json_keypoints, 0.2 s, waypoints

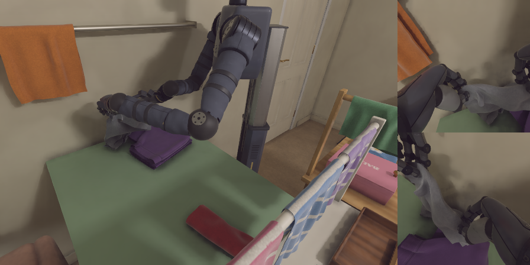R 472 48 961, 31 7 -95, 77 -61 20, 1, tips 17 44 121, 20 60 126, 4 59 125, -13 53 122, -28 55 109. L 571 141 1025, 20 -45 -87, -62 63 -47, 1, tips 17 -45 121, 21 -61 125, 4 -60 125, -12 -54 121, -28 -57 109. Base. Camera 237 974 1441, -4 -85 -53, -100 3 3
{"right": {"points": [435.0, 39.7, 1074.9, 463.5, 54.2, 958.8, 479.7, 41.4, 963.0], "thumb": [17.1, 43.5, 121.3], "index": [20.0, 59.9, 125.8], "middle": [3.5, 59.3, 125.3], "ring": [-12.9, 53.3, 121.6], "little": [-27.6, 55.1, 109.4]}, "left": {"points": [547.6, 195.3, 1129.5, 564.9, 147.4, 1020.3, 577.6, 134.5, 1029.9], "thumb": [16.7, -44.8, 120.7], "index": [21.4, -61.1, 125.5], "middle": [3.6, -59.7, 125.1], "ring": [-12.4, -54.2, 121.2], "little": [-28.0, -56.8, 109.1]}, "base": [0.0, 0.0, 0.000]}

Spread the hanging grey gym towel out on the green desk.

{"right": {"points": [435.0, 39.7, 1077.9, 464.0, 54.0, 961.9, 479.3, 41.8, 965.9], "thumb": [18.3, 62.0, 112.6], "index": [19.7, 43.2, 119.5], "middle": [4.4, 51.2, 121.7], "ring": [-12.9, 53.6, 121.6], "little": [-27.5, 55.1, 109.4]}, "left": {"points": [546.7, 195.5, 1131.8, 564.0, 147.5, 1022.8, 576.4, 134.8, 1032.2], "thumb": [18.6, -61.6, 112.7], "index": [20.3, -44.9, 119.3], "middle": [4.2, -52.1, 121.9], "ring": [-12.4, -55.1, 121.3]}}
